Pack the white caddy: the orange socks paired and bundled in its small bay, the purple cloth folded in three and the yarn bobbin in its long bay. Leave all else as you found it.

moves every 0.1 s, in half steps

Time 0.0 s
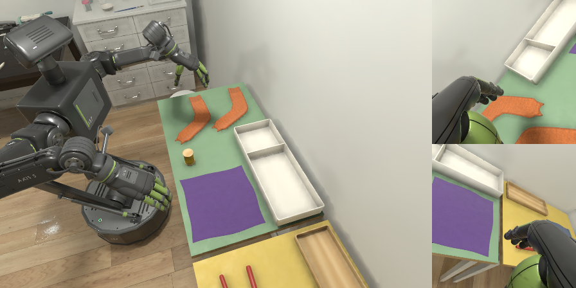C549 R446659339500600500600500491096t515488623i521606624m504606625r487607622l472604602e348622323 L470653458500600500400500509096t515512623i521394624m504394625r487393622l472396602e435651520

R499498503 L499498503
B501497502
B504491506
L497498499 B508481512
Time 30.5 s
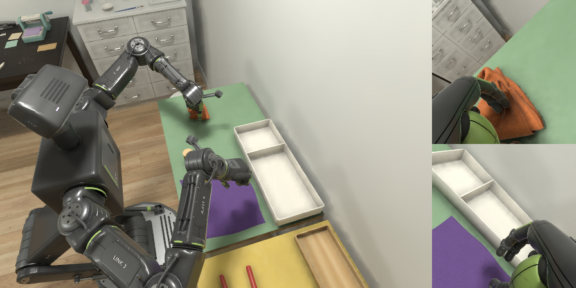C549 R506678360500600500587500549032t515523624i523570625m506571625r490540566l479539560e471645273 L472706471500600500513500401050t515486624i523421625m506421625r490460566l479461559e418634489

L499518498
Lm500499501
Lm500500502
hold
L497510499t500495500i500504501m500503502
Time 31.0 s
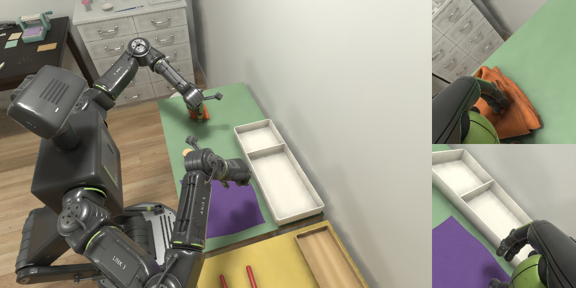C549 R506677360500600500587500549032t515523624i523570625m506571625r490540566l479539560e471645274 L472707471500600502514502401050t515486624i523421625m506421624r490460566l479461559e419635489

L497512499m500504501
Lt500495500i500505500
Lt500496500i500506500m500499501
Lt500496500i500506500
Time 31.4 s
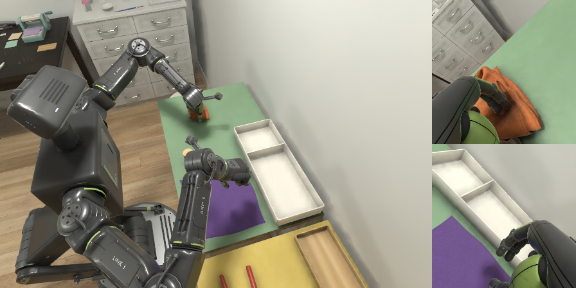C549 R506677360500600500587500549032t515523624i523570625m506571625r490540566l479539560e471645274 L472707471500600502514502401042t515480624i524424626m506422625r490460566l479461559e419635489

Lt500496500i500506500
Lt500496500i500507499
Lt500496500i500502499
Lt500496500
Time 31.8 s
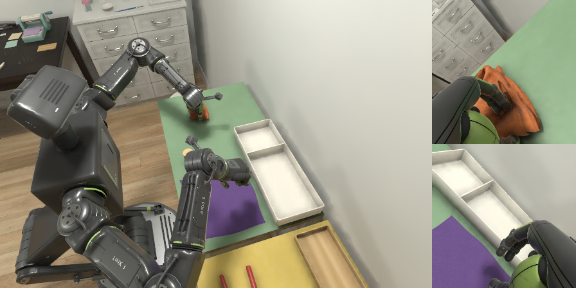C549 R506677360500600500587500549032t515523624i523570625m506571625r490540566l479539560e471645274 L472707471501600502514502401036t515476624i524427626m506422624r490460566l479461559e419635488

Lt500496500
Lt500496500i500500501
Lt499496500
Lt499496500
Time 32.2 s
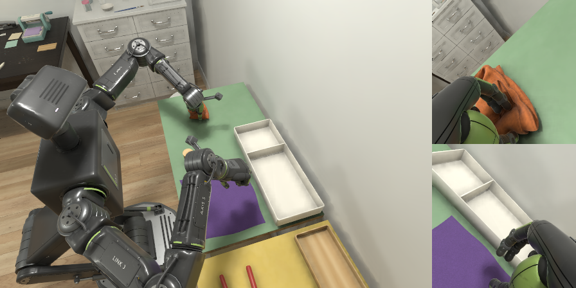C549 R506677360500600500587500549032t515523624i523570625m506571625r490540566l479539560e471645274 L472707471501600502514502401033t515471624i524426626m506422624r490460566l479461559e419635488

Li500500499
Lt500497500
Lt500497500
L497510499t500496500
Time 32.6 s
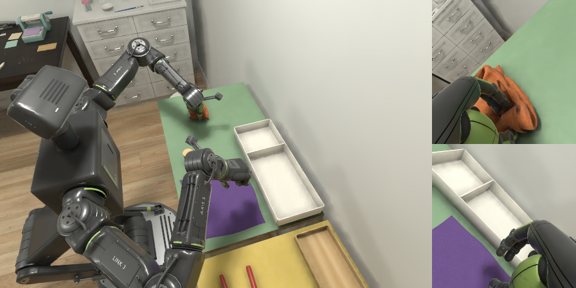C549 R506677360500600500587500549032t515523624i523570625m506571625r490540566l479539560e471645274 L472707471500600502514502401029t515468624i524425625m506421624r490460566l479461559e419635488

Li500499500
L497508499t500496500m500499501
L495494504
L493476512t500496500
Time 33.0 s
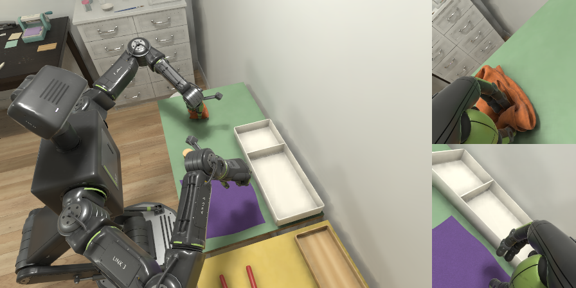C549 R506677360500600500587500549032t515523624i523570625m506571625r490540566l479539560e471645273 L472707471500600501513501401025t515463625i524425625m506422625r490460566l479461559e418634489

L492456520t500496500
L490444520t500496500
L489446519t500496500
L492456515t500494500
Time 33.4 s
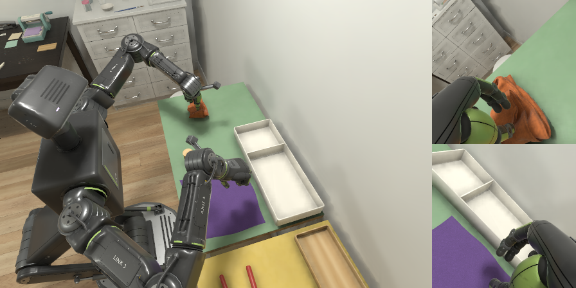C549 R506677360500600500587500549032t515523624i523570625m506571625r490540566l479539560e471645273 L470698475500600500513500401022t515460625i524425625m506421625r490460566l479461559e412631491

L495476509
hold
hold
Lt501489495i499508500m500509499r500500499l500500499
